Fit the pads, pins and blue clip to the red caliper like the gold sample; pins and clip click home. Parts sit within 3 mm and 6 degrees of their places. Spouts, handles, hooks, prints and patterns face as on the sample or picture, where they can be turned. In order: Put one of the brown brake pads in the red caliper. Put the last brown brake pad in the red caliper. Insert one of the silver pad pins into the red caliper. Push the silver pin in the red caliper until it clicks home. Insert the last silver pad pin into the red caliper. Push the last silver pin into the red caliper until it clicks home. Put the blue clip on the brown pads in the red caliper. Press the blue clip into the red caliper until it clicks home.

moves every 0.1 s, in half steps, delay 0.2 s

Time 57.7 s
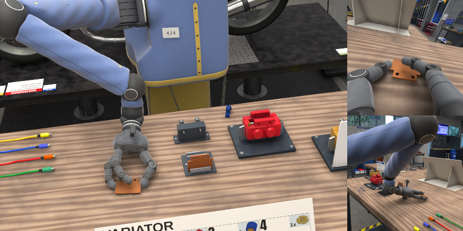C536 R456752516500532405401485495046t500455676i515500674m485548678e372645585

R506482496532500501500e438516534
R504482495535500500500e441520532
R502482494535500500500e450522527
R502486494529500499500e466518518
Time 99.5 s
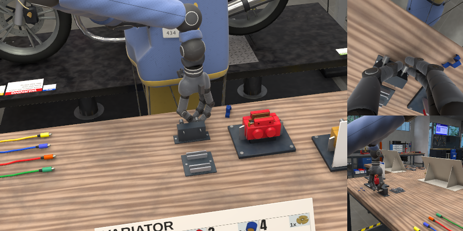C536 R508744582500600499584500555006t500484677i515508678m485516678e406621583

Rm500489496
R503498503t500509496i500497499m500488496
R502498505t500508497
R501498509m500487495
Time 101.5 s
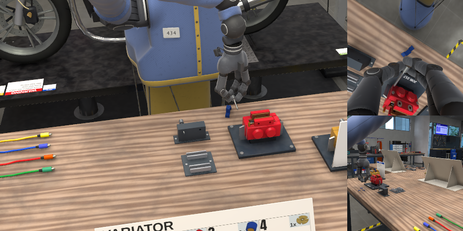C536 R545733597499600500582500558000t500488676i515503675m485517679e443611585

R567490489
R541494485
R519496486
R507496494
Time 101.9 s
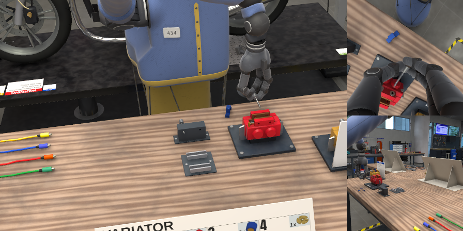C536 R559732595500600500581500558000t500488676i515503675m485517679e455611586

R503496499
hold
Rt500507497m500485494
hold
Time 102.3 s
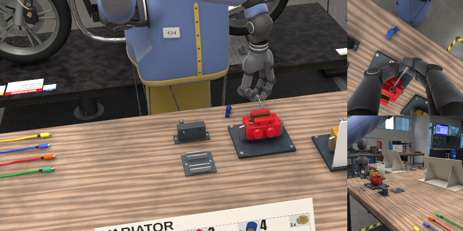C536 R560731593500600500581500558000t500488676i515503675m485517679e456611586

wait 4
R502498501
R501500498
R500500494
R502498490
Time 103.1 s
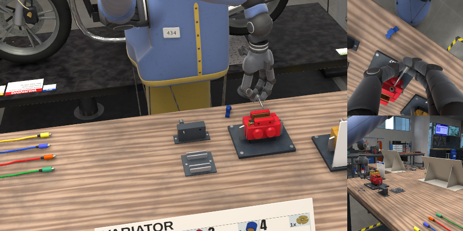C536 R560731593500600500581500558000t500488676i515503675m485516678e456612586

R504498486
R504498486
R504498484
R506498481
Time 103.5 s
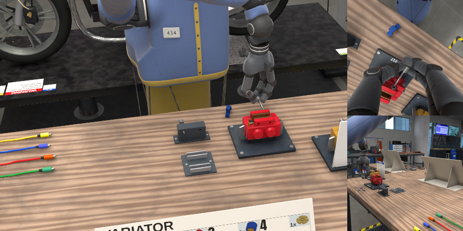C536 R560732590500600500581500558000t500488676i515503675m485516678e455612585

R504498480499498502500e506498502
R503498482e506498502
R505498487e503500499
R503498493
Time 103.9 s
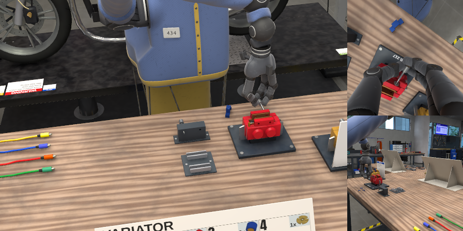C536 R561731585499600500581500559000t500488676i515503675m485516678e456612586

hold
R502498501
hold
hold
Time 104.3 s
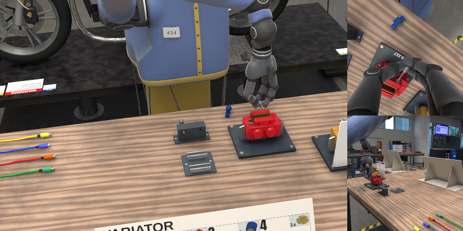C536 R561732584499600500581501559000t500488676i515503675m485516678e457612586

R502498501t500505498m500488495
Rt500502500m500496499
R503498499t500499500i500501500m500501500
Rt500498500i500503500m500502500
R500498504t500497499i500504500m500503499
R499498513500504500500t500496499i500505500m500504499
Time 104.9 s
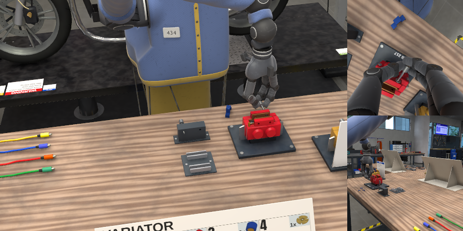C536 R561732584499600500581501559002t500486676i515504675m485519679e457612585

R498498530500512500500t500492500i500513502m500506499
R495498543500520500500t500493501i500513503m500503500
R484498543500528500500i500511502m500500501
R476500531500532500500i500506501m500498500
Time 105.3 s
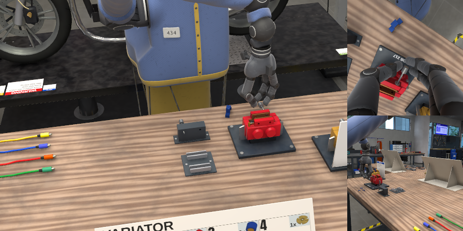C536 R561732587500600500584500554014t500480676i515512676m485523678e456612585

R482500506500528500500i500504501e481508494
R494500482500522500500e491506496
R504498471500520500500
R505498472500520500500
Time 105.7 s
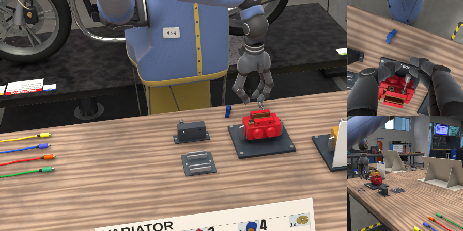C536 R556732591500600499593500536021t500477676i515521678m485522678e452613584

R506498470499520502500
R506500461499520502500
R506500461498518499500m500496499
R504500465498514499500m500496499
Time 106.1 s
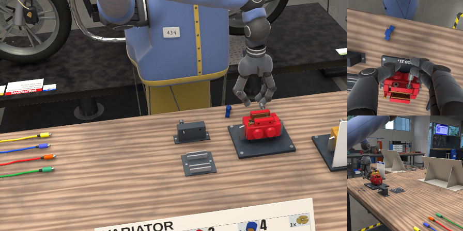C536 R557731586500600500597500523023t500477676i515521678m485525678e452615583

R503500473m500495499
R503500482499506502500
Rm500494499
Rm500494499
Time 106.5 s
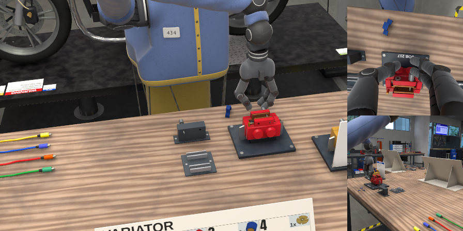C536 R558731581500600500599500517023t500477676i515521678m485524678e452616582

Rm500493499
hold
Rt500495500i500505500m500498499
R498498488t500488500i500512500m500506500
R498498495m500508499
R498494510m500508500
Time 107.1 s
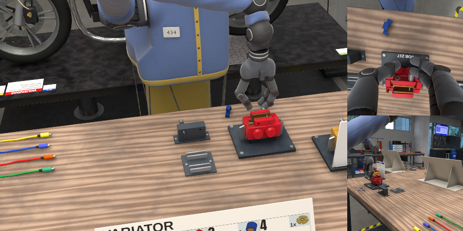C536 R558731581500600501599500517024t500477676i515522678m485524678e453617582

R495488528m500508500e492488508
R480482542498500499500m500507500e476482510
R457478545498492499500m500503500
R428484526500484500500m500499500
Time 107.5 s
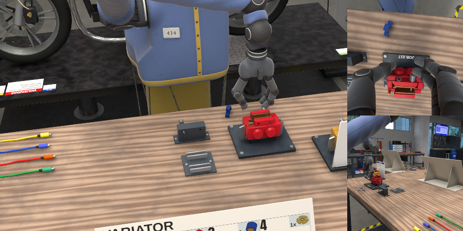C536 R557731583500600500599500515044t500466677i515533678m485532678e452615582

R404494501502480501500e408496502
R393498485502478501500e396498504
R394498484502476501500e394500510
R395498486499476502500e397502513
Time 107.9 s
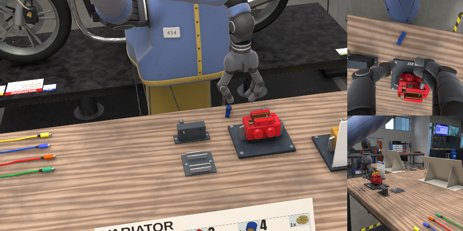C536 R540728587500600499596500527045t500466676i515533678m485533678e431612584

R394498488499476502500e395504517
R394496488499478502500e394504520
R394500488501478503500e397508524
R401510487501480503500e407516519
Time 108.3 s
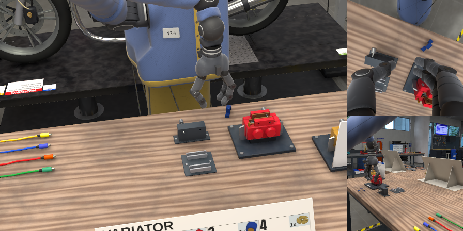C536 R520728584501600499591500542045t500466676i515533678m485533678e414612587

R418520489501484503500e423522513
R442530493
R467532497499498502500
R489522500
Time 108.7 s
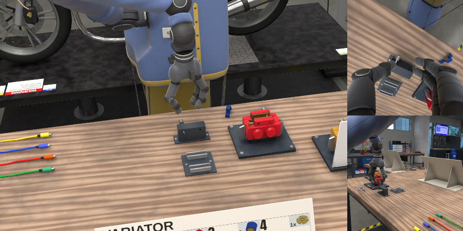C536 R497731581500600500584500555045t500466676i515533678m485533678e392616591

R497510503
hold
hold
R501498503
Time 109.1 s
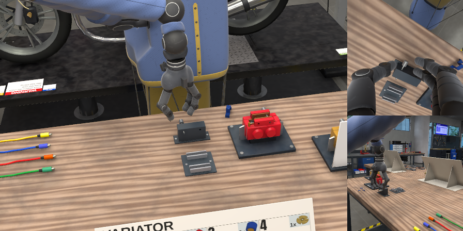C536 R494736580500600500583500555045t500466676i515533678m485533678e391618591

hold
hold
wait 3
R503502503t500505500i500495500m500496500
R503506503
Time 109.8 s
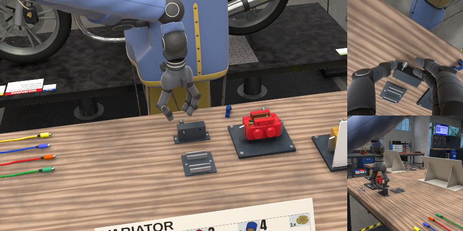C536 R494736580500600500584500555045t500466676i515533678m485533678e391618591

R504510502t500505500i500495500m500496500
R502514501t500505500i500495500m500496500
R501516503t500505500i500495500m500496500
R501518503t500505500i500495500m500496500
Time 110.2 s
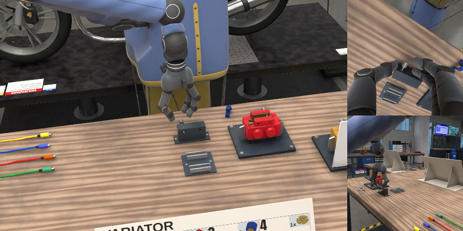C536 R494737580500600500584500555036t500470676i515529678m485529678e391619590

R503518503t500505500i500495500m500496500
R503516503t500505500i500495500m500496500e500508494
R501512503t500505500i500495500m500496500
R501506503t500504500i500495500m500496500
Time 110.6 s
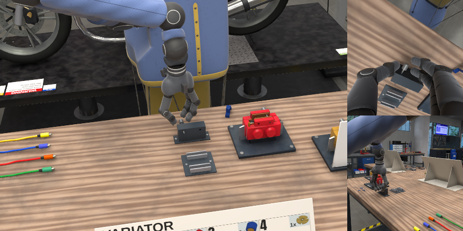C536 R494742580500600500584500555025t500476676i515523678m485525678e392622588

R503502503t500504500i500495500m500496500
Rt500504500i500495500m500496500
Rt500504500i500495500m500496500
Rt500504500i500495500m500496500
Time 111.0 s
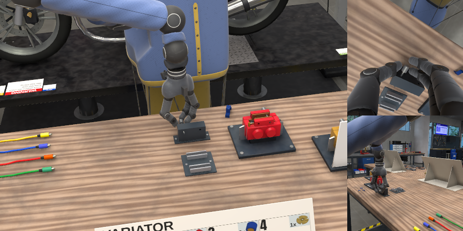C536 R494744580500600500584500555015t500481676i515518678m485520678e392622587

Rt500504500i500495500m500496500
Rt500499500i500495500m500501500
Rt500499500i500495500
Rt500504499i500498499m500497499
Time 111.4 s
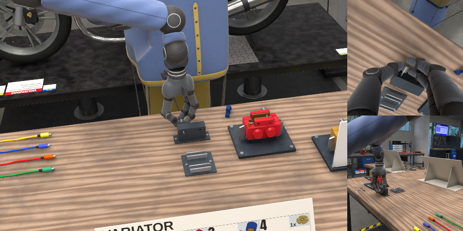C536 R494744580500600500584500555007t500485677i515512678m485517678e392622587

Rt500509497i500496498m500493498
Rt500513495i500494496m500490497
Rt500511495m500490497
Ri500496498m500489496
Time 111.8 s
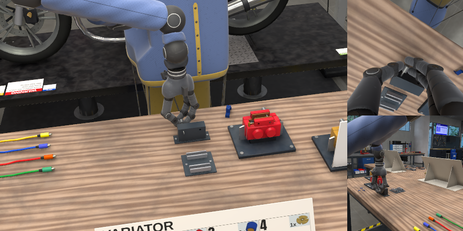C536 R494744580500600500584500555002t500487676i515507677m485517678e392622587

hold
R501498507
R502498512
R501498524500498500500
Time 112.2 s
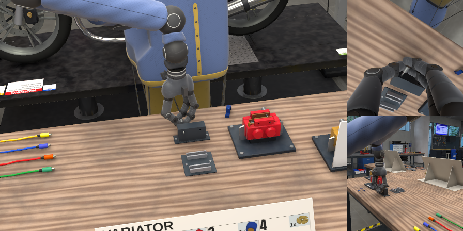C536 R494744580500600500584500555000t500488676i515503675m485517678e392622587

R498498536
R495496548
R497494553
R502488557e498488510
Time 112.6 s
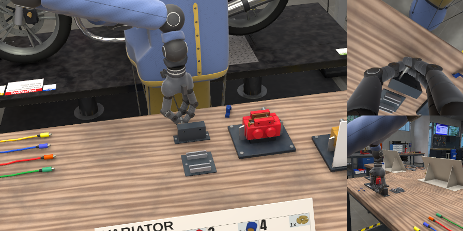C536 R494744584500600500583500556000t500488675i515503675m485517678e392622587

R516480555e513478510
R546464539
R577458517
R601466503502498501500e588476487
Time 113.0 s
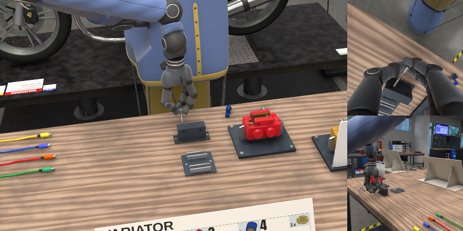C536 R494742595500600499583500556000t500489675i515503675m485517678e393619589

R607480499502496501500e597484482
R611484499e599490481
R607486499e596494484
R607488499499498497500e595496490
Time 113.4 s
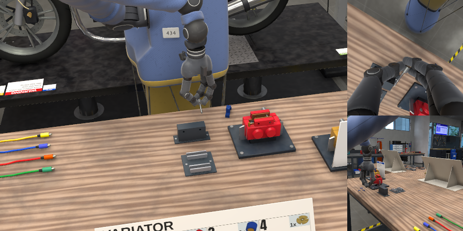C536 R513735597499600500582501557000t500489675i515503675m485517678e412613587

R607488499499496497500e594500492
R600488499e588502496
R587490495500498500500t500508497m500487495e575502497
R566492489e553502498
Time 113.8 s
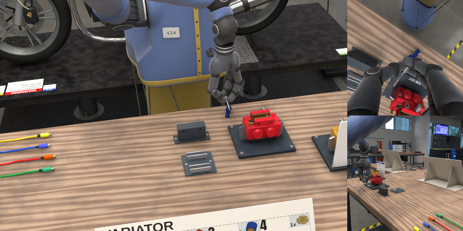C536 R536733596499600500581500558000t500489675i515503675m485517678e434611585

R541494485
R518496488
R507498494
hold
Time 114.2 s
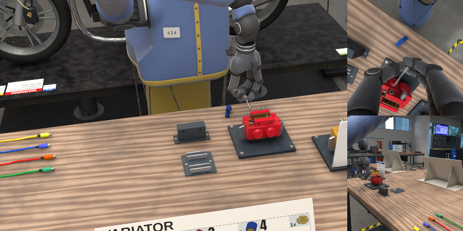C536 R550732593499600501581501559000t500489676i515503675m485517678e447611585

hold
R501498503498500499500
hold
hold
